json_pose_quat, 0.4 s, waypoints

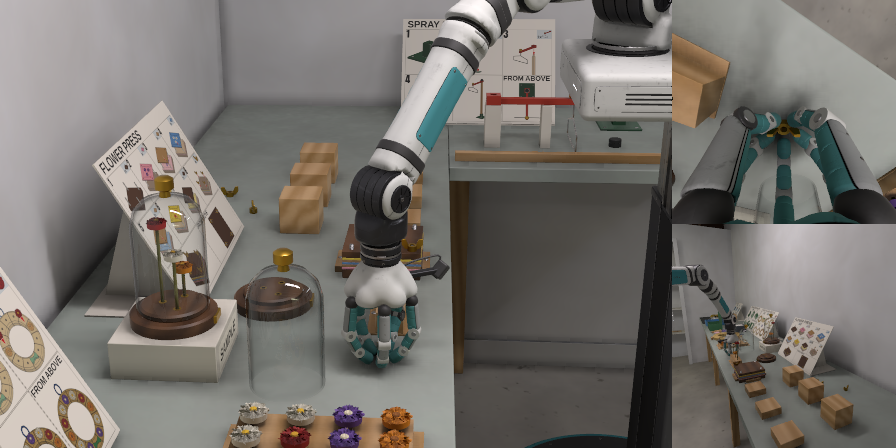R 480 508 15, 0 0 -100, 45 89 0, 24, tips 0 -20 147, 19 -6 147, 11 16 147, -12 16 147, -19 -6 147. Base. Camera 409 1856 730, 9 -93 -35, -100 -9 -1
{"arm": {"position": [0.480, 0.508, 0.015], "rotation": [0.002, 0.232, 0.973, 0.001], "gripper": 0.024, "thumb": [0.000, -0.020, 0.147], "index": [0.019, -0.006, 0.147], "middle": [0.011, 0.016, 0.147], "ring": [-0.012, 0.016, 0.147], "little": [-0.019, -0.006, 0.147]}, "base": [0.000, 0.000, 0.000]}

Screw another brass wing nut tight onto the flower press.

{"arm": {"position": [0.479, 0.507, 0.015], "gripper": 0.000, "thumb": [0.000, -0.006, 0.139], "index": [-0.001, 0.000, 0.136], "middle": [0.000, 0.000, 0.136], "ring": [0.000, 0.000, 0.136], "little": [0.000, -0.001, 0.136]}}
